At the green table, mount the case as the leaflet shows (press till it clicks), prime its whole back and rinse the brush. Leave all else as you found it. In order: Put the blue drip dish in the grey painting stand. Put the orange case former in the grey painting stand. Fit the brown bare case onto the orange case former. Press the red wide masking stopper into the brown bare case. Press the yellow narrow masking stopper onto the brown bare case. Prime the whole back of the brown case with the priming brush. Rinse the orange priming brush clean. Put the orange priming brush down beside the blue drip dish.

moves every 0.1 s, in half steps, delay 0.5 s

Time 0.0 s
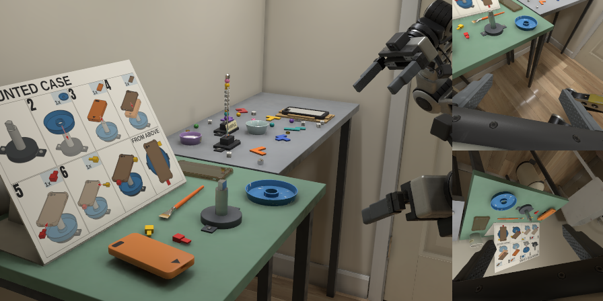C519 R576561521432563463534482408110e634577589 L566586425474559576596509526110e611614359

hold
R484496499503498499500
R461490497506494499500
R434484493508492498500
R416476491510490500500
R405474490513488499500
R400474490514486500500
R400474490514486500500
R402472491514486500500
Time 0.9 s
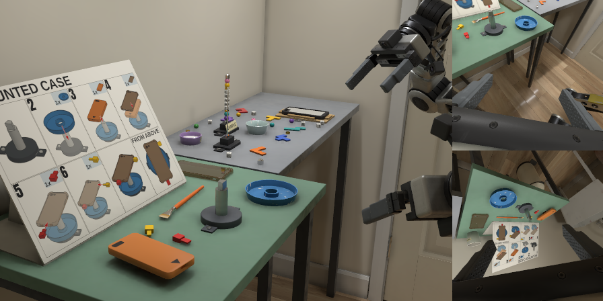C519 R569559520434565463537485408110e628575585 L566586425474559576596509526110e611614359

R414476494512490501500
R433482495509492501500
R461488497
R484494499
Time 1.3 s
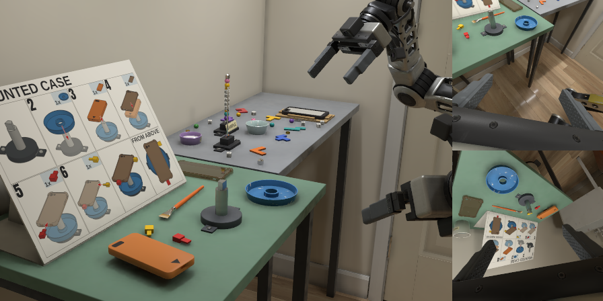C519 R550555518438569463545493411110e618571578 L566586425473559576596509526110e611614359

hold
hold
hold
B504500503
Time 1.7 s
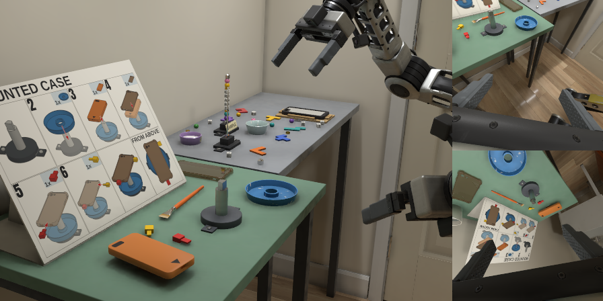C519 R534550517441572464552500415110e608563566 L566586425473559576596509526110e611614358

B515500511
B530501522
R494504498 B543501532
L498502499 B553502540
B558502544
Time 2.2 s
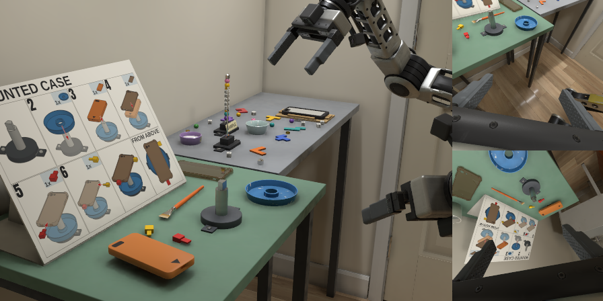C519 R533550517440572464552500415110e607562565 L566586425473559576596509526110e611614358

B560502545
R501500498500498500500 B557502543
B551502538
B540502530
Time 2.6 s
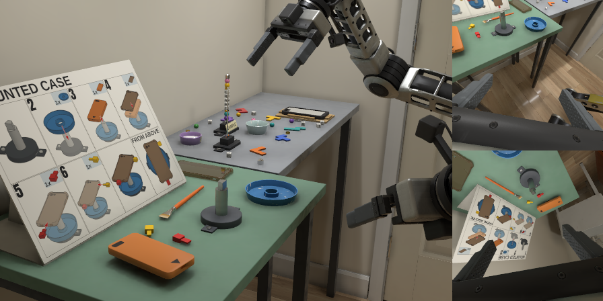C519 R519550510442571460557500418110e591562563 L558586421469559574594509532110e607614357

R502498501 B527501520
B512500510
R502496504 L502498501
hold
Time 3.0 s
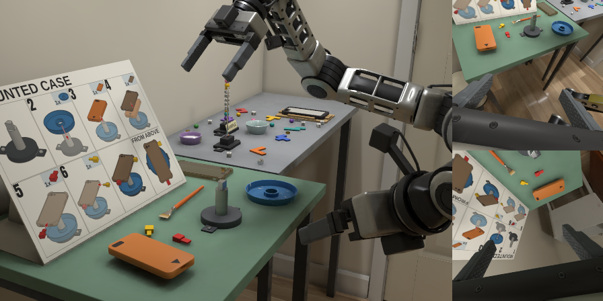C519 R486550492450572452569500427110e546562553 L537586409459559569589509546110e594614353

R502500501
hold
hold
hold
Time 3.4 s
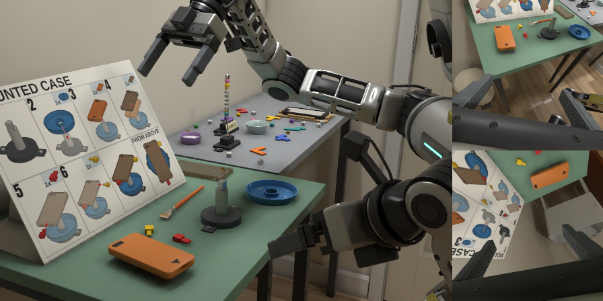C519 R475550484452572449573500431110e535562550 L530586404455559567586509550110e592614352

R507506505506508492500
R516512509515516481500
R525516513522522471500
R533522515527528465500e505446475
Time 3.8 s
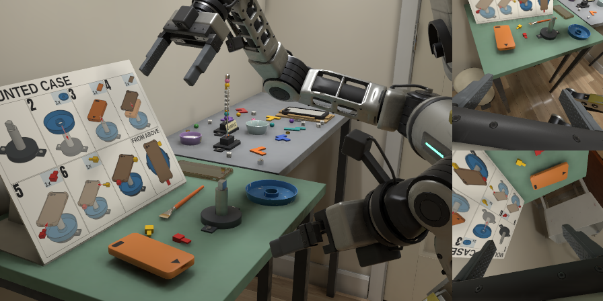C519 R476550485452572449573500431110e536562550 L531586404455559567586509550110e592614352

R536524518530532460500e514432476
R540522520533532459500e515430467
R541522521532532461500e517438465
R543524522532532461497e518446464
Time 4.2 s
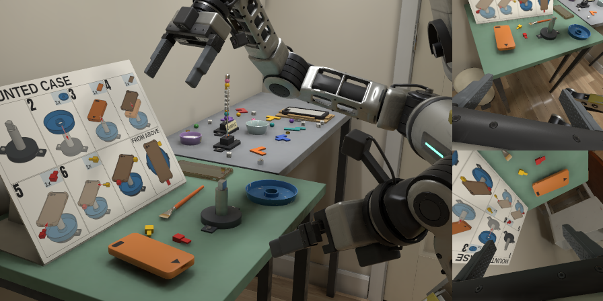C519 R478551486455579458567499426110e535560549 L531586404455559567586509550110e592614352

R551528525530532460500e520448470
R560534529530530460492e529446483
R566544538524524468500e531454514
R571556544516514480489e536466547
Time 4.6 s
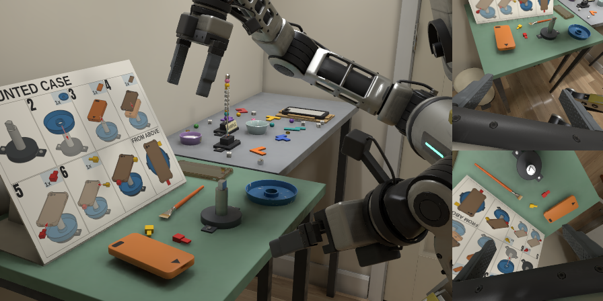C519 R486556490475596487548500412110e538547543 L531586404455559567586509550110e592614352

R568566547503498495500e546478581
R561568545492486509488e549498605
R553568544480474522500e553522624
R545566541472466530489
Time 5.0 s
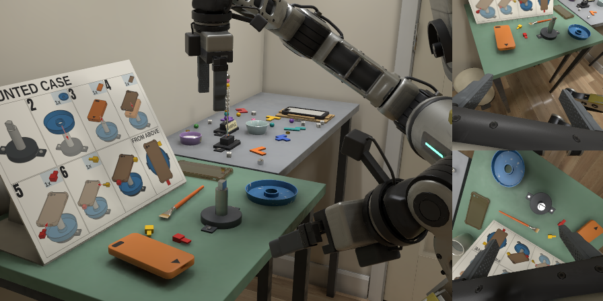C519 R497563496503599511527510404099e542535537 L531586404455559567586509550110e592614352

R544562538469462534500
R542560534469464534490
R542560531472464534500
R538562529474468531500
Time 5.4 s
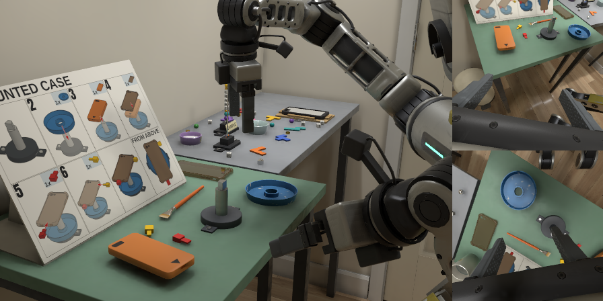C519 R511577505502599512531510405076e552531553 L531586404455559567586509550110e592614352

R526558518484480520500
R512550508493492507500
R503530499
R502510501500500500500
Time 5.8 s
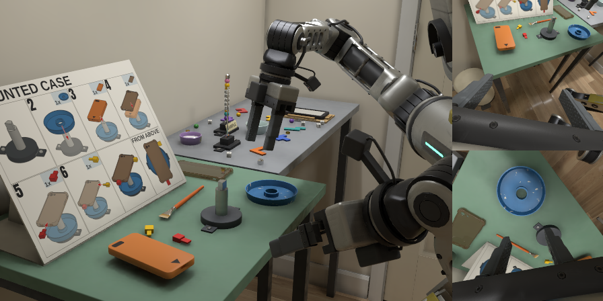C519 R520591513477596486554501416055e566544580 L531586404455559567586509550110e592614352

hold
hold
R502522501500500500492
R506544502500500500489
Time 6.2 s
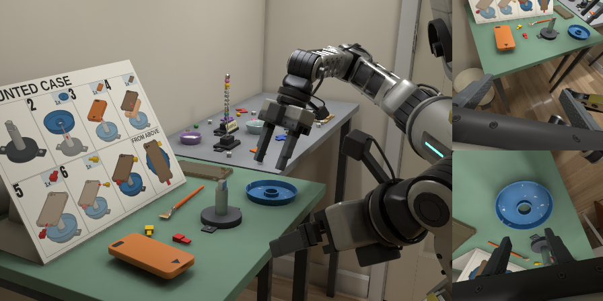C519 R525602516468591473564500423055e579560593 L531586404455559567586509550110e592614352

R506552502
R503548502
R502542501
R502536501
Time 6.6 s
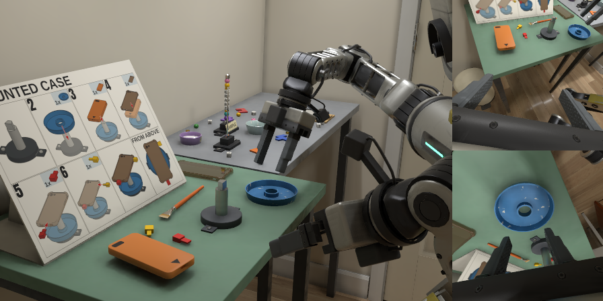C519 R525603517467590473564500423054e580561593 L531586404455559567586509550110e592614352

R500520500
hold
hold
R500500500500500500460
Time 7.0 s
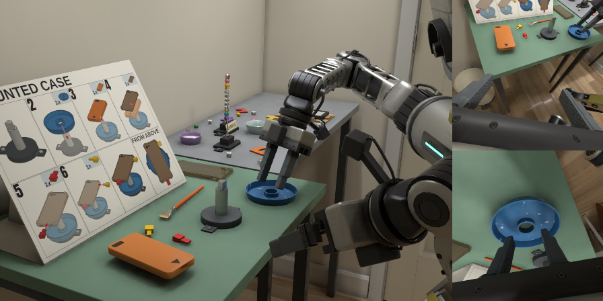C519 R526615517467591473564500423044e580565594 L531586404455559567586509550110e592614352

R500500500500500500460
R500500500500500500466
hold
hold
hold
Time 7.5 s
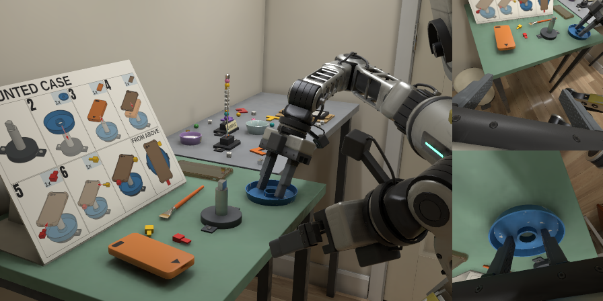C519 R526617517467591473564500423044e580566594 L531586404455559567586509550110e592614352

R500476500e504486501
R498452499
R491434489500504500500
R480426476500508500500
R466426462500514500500
R456432451500516500500
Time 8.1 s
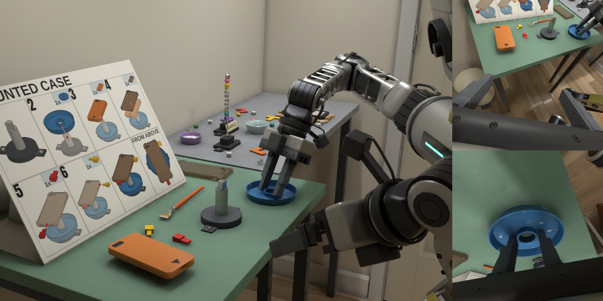C519 R526617517468591473564500423034e580566594 L531586404455559567586509550110e592614352

R449440443500518500500e439430441
R445448438500522500500e442432433
R441464435500524500500e440444425
R438482431499524502500e441458420
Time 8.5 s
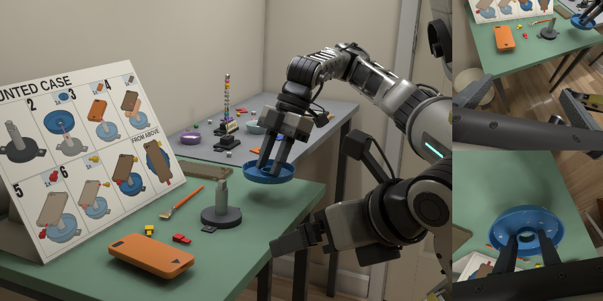C519 R523602514466590474561500421034e577559592 L531586404455559567586509550110e592614352

R442502433499522502500e445470421
R449516443499520502500
R468528466499512502500
R488532489
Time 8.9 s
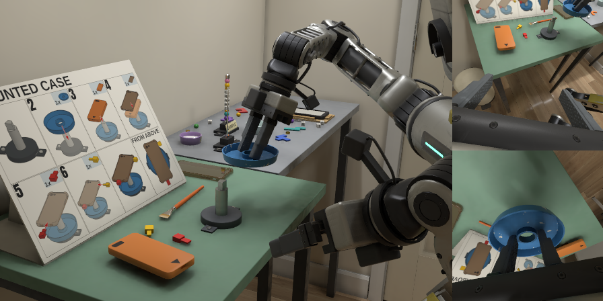C519 R512590501463591480548500412034e564545580 L531586404455559567586509550110e592614352

R498522499
R500508500500500500500
hold
hold
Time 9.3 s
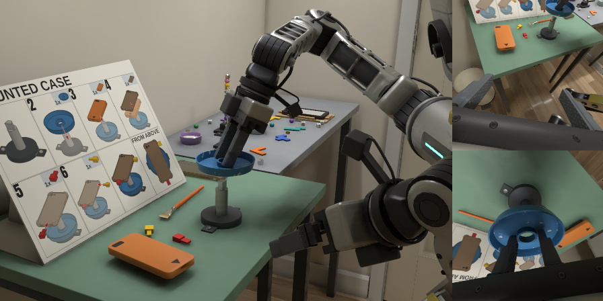C519 R500591488460591486534500406034e552538563 L531586404455559567586509550110e592614352

hold
hold
R501508503
R501518503
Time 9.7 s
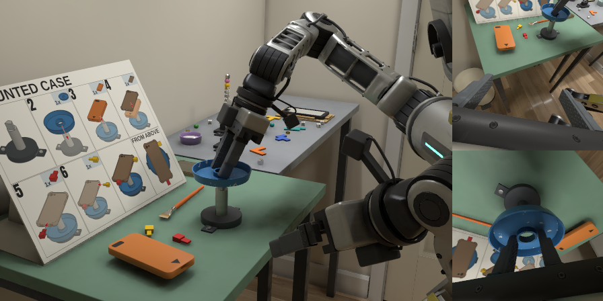C519 R500595487460591486533500406034e550539561 L531586404455559567586509550110e592614352

R501528503
R500532500
R500540500
R500546500
R500550500
R500546500e491512496
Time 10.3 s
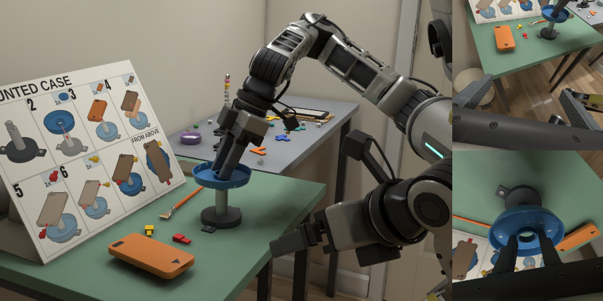C519 R500597487460591486533500406034e550540561 L531586404455559567586509550110e592614352

R500538500
R502526501
R502516501
hold
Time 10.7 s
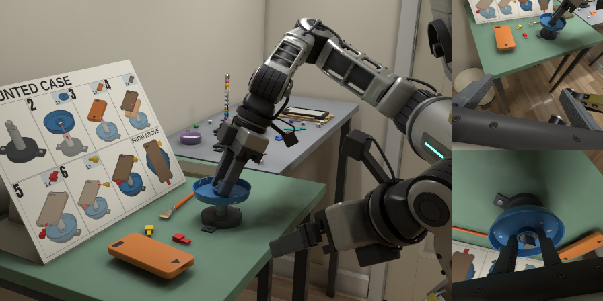C519 R500605488460591486533500406034e548543561 L531586404455559567586509550110e592614352

hold
R500502500500500500514 L478504514498496496500
L456508528494492491496
L437510542489486488500e446454494
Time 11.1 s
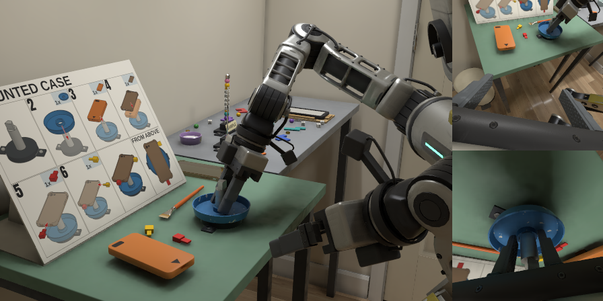C519 R500614488460591486533500406034e546545561 L531586404455559567586509550110e592614352

R500496500 L425512553487484486495e420458510
R502476501 L417512557489482485500e404466531
R503450502 L417512557489482485497e398474549
R507430507 L417510557489482485500
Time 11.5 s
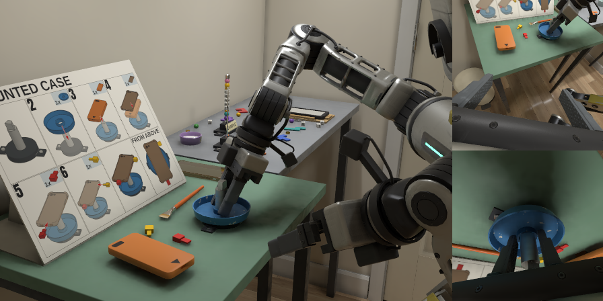C519 R500614488460590486533500406035e546546561 L529586405455560566586508551110e591613351

R511420512500502500500 L417512557487482484497
R516422530500506500500 L417512557486482485500
R520430552499508502500 L417512557486482485497
R524446575499512504500 L419512558489482485500
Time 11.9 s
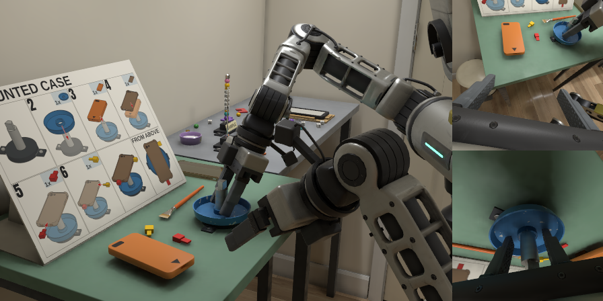C519 R500611488460590486533500406048e548543561 L512589417456571554579503561101e570603356

R526460589499516504500e565506564 L419512558489482485500
R527468594499516504500e569514565 L420514556487482486500
R528470597499516504500 L428520552487484486500
R528470597499516504500 L452532535491488492500
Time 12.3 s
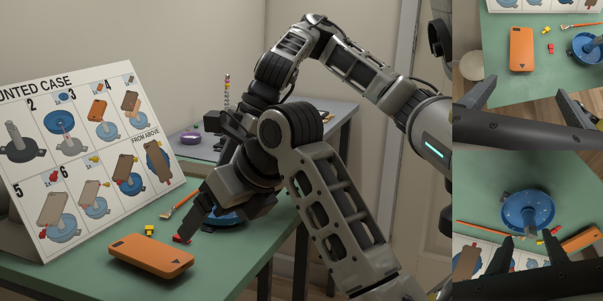C519 R502596491459590487531500405048e552540565 L496592428458580543573501569098e555598367

R529470595501518506500 L480540515497494498497
R529468595501518506500 L495528504
R528468597501516503500
R527468599501516503500 L500500500
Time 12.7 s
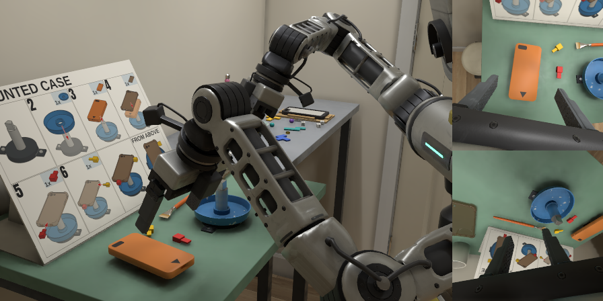C519 R509585512454588491520500402048e570543582 L477595441465589529562499578095e540587389

R526470593499516504500
R521476575499514504500
R516484555501510503500
R508490530502506501500
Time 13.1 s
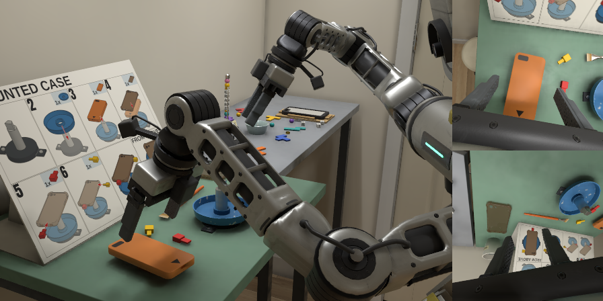C519 R514579530450587496509500400048e580551590 L472602444466591525559500581092e539589392

hold
hold
hold
L499522502500500500491
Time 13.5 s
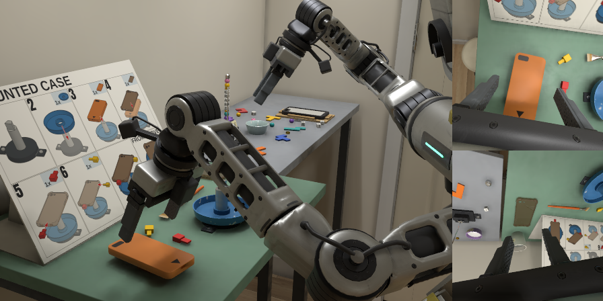C519 R520573549447585500499499400048e590562596 L472602444466591525559500581092e539589391

L499544502500498500487
L498552499
L498546499
L500542500
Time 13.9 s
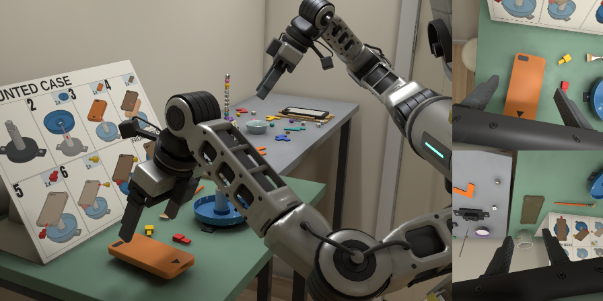C519 R521572552447585502496500400048e592564597 L472602444466591525559500581092e539589391

L500536500e507526500
L500520500
hold
hold
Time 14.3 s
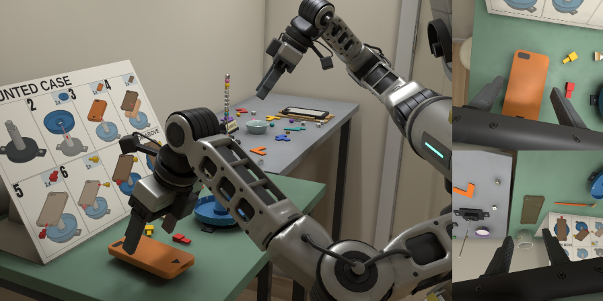C519 R521572552447585502496500400048e592563597 L472610444466591525558500581079e541594390

L500500500500500500460
L500500500500500500460
L500500500500500500460
L500500500500500500490
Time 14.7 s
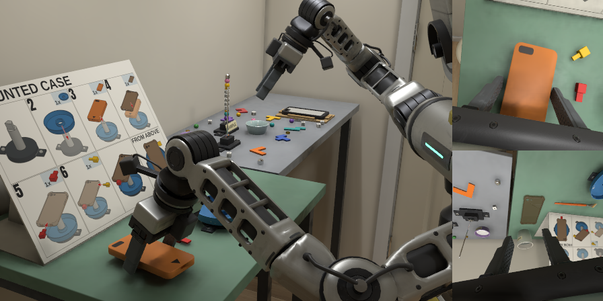C519 R521572552447585502496500400048e592564597 L472616445466591525558500581079e542598390

L500500500500500500490
L500500500500500500490
hold
hold
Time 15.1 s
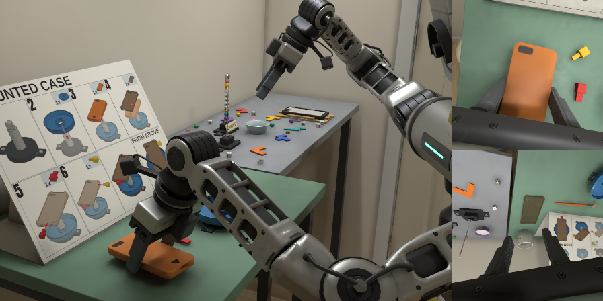C519 R521572552447585502496500400048e592564597 L472616445466591525558500581066e542598390

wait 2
L502472501
L504442505501502498500
L518424527505506496500
L534424550510510490500
L544428569512516486500
L553436582515518486500
L556446587514512487500e488466535
L558454589508504491500e490458529
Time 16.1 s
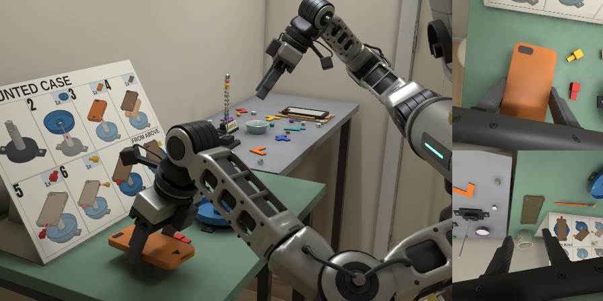C519 R521572552447585502496500400048e592564597 L473610445466591525559499581066e541594391

L557466590500490500500e491460535
L554480588491476506500e491464548
L550496583484464513500e494458551
L543508571480460518500e498450552
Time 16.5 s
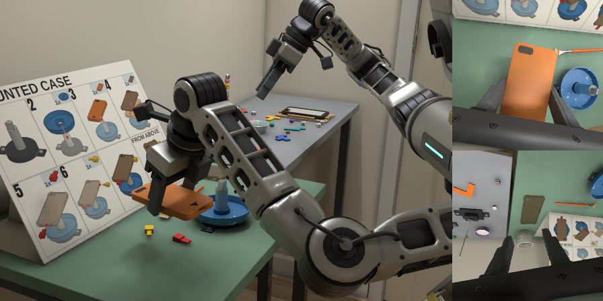C519 R521572552447585502496500400048e592564597 L482595459477591536566487574066e537587398

Re503496499 L528524544485472514500e501462530
L510536517494488505500e500492507
L501526503
hold
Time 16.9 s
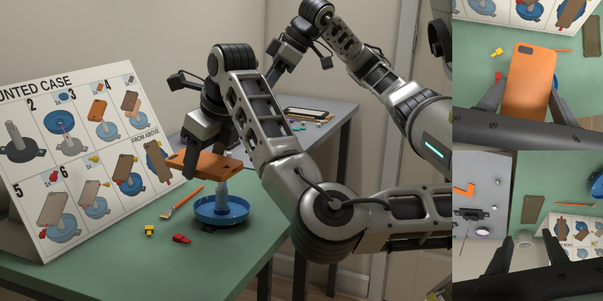C519 R521572552447585502496500400048e592563597 L494588478476591535561486578066e535578406

hold
hold
L499506497500498500500
L499514497
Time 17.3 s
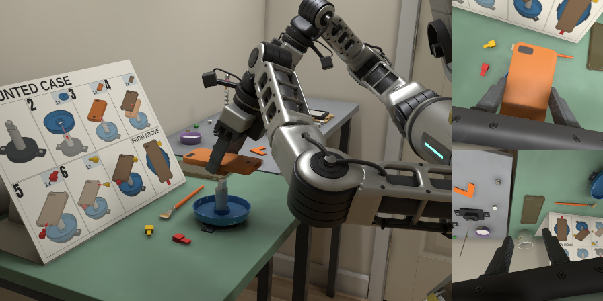C519 R521572553447585502496500400048e592563597 L500592488462591518544500590066e535571413

L500518500
L500518500
L500518500
L499516497
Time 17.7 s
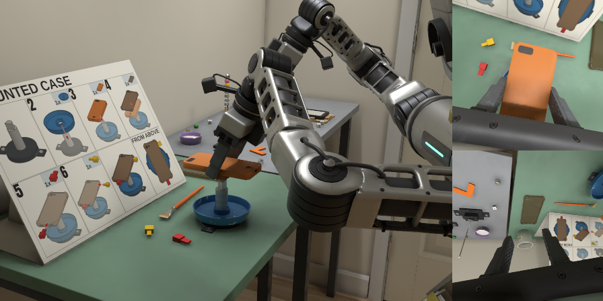C519 R521572552447585502496500400048e592563597 L500594488462591519544500590066e535572413

L501510498
hold
hold
hold
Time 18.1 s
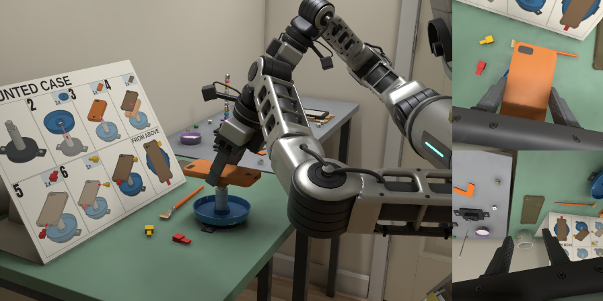C519 R521572553447585502496500400048e592563597 L500598488462591519543500590066e535574412

L498508499
L498516499
L499522497
L499528497
L499520497
L499510497
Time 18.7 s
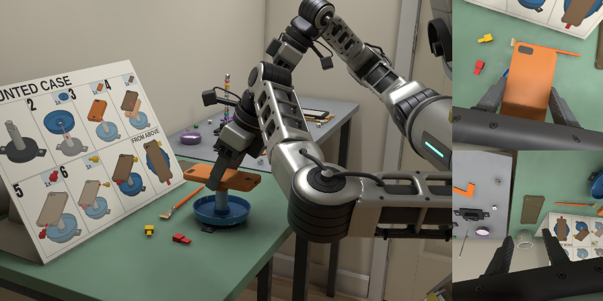C519 R521572553447585502496500400048e592563597 L500599488462591519543500590066e535576412

L499500497
L499494497
L499492497
hold
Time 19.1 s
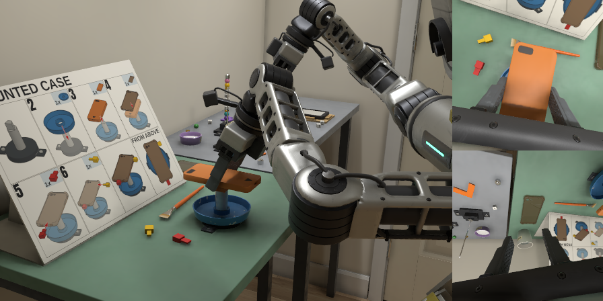C519 R521572553447585502496500400048e592563597 L500600488461590520544499590066e535576412

hold
R478516500498506489508 L499492497498500499517
R455536498496514478521
R435556496494520469500
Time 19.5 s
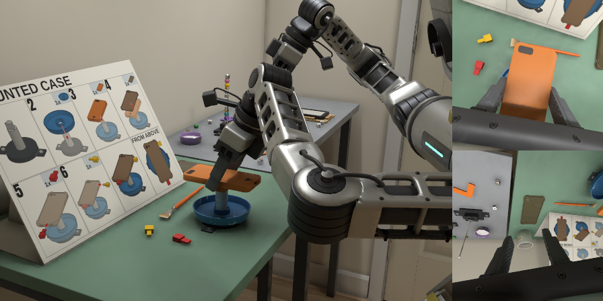C519 R521572553447585502496500400048e592563597 L500600488461590519544500590066e535576412

R423564495492524465514 L503494499
R419568495491526460500 L505474496499500502500
R419568495491526460512 L509450484498498506500
R419568495492524463500 L504446449492498522500
R424566494492522465500 L494456413486498539500
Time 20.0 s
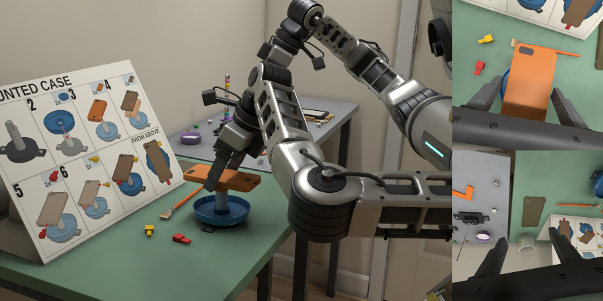C519 R516576552454589503491499400069e588559595 L500599488462590519543500590083e535575412

R450562495496516478500e436506451 L487466392482496548500e519464402
R480556498497508491500e472512481 L488470387481496552500e528464396
R496532499498502499500 L492472385482496551500
R498512499 L496474386485494543500
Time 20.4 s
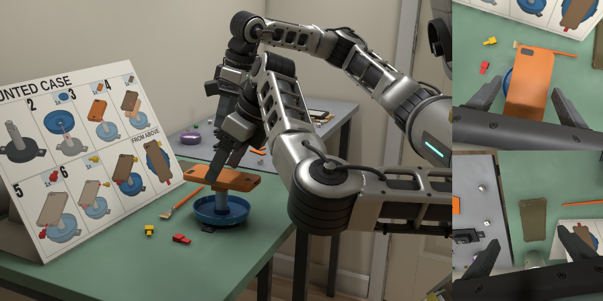C519 R499590551482598503472498404095e570549586 L501593487460590518543501590083e535572411

L503476386489490534500
L512478387494488523500
L521480388501486513500
L527482390507484505500
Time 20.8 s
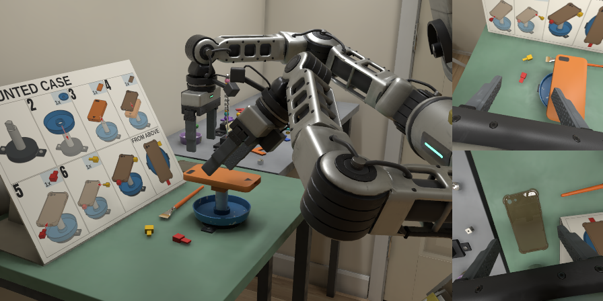C519 R488603551501600500461500408095e556550575 L499585465432573507536526590083e538565392

L535486393511482495500
L541488395514480487500e583498426
L547490396518478481500
L550490399521478476500
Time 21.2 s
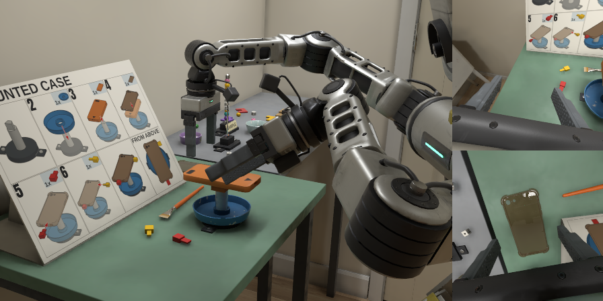C519 R488605550500600500461500408095e556551576 L500579441415552497522541589083e548565372

L553490398525478471500
L555490399526478469500
L557490403526478469500
L555490407525478471500
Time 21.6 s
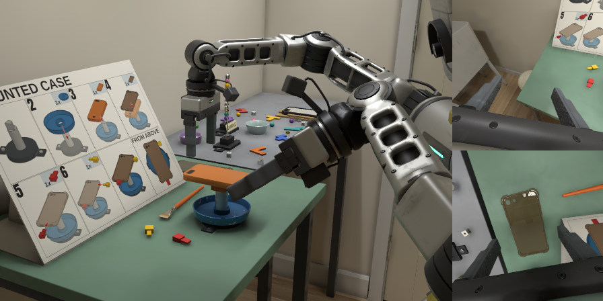C519 R488605550500600500461500408095e556551576 L507576417417554490511534593083e564566354

L546492422521480476500
L533494442515486481500
L516496470
hold
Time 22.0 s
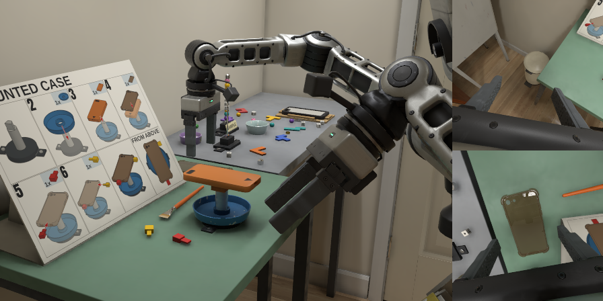C519 R488605550500600500461500408095e556551576 L519574395431571489500515599083e584568343

L500500500500498500500
hold
hold
R499522502500498500492
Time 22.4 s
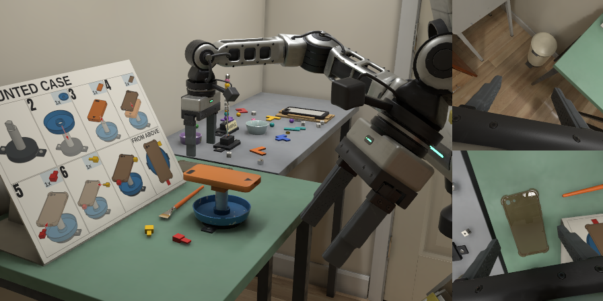C519 R488605550500600500461500408095e556551576 L529572377447585493487500599083e598569340

R498542503500498500488
R497552505
R498548503
R500542500
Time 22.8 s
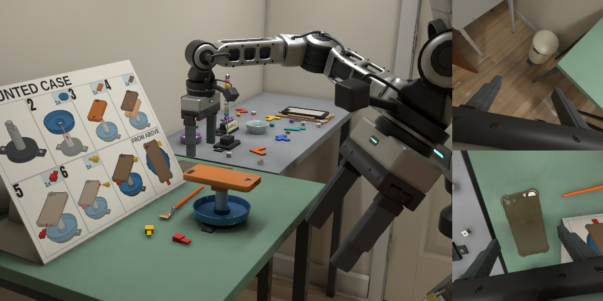C519 R488605550500600500461500408095e556551576 L529572377447585493486500599083e598569340

R500534500
R500520500
hold
hold
